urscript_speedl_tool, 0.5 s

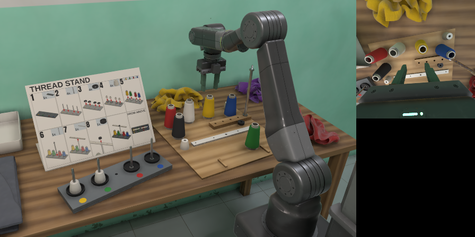R 149 604 1326, 0 100 0, 91 0 42, 48. Base. Camera 777, 2 50 87, 100 -3 0

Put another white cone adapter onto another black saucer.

speedl(in_tool([0.099, 0.217, 0.021, 0.01, 0.00, 0.40]), a=5)
rq_move(144)
set_base([0.000, 0.000, 0.000])
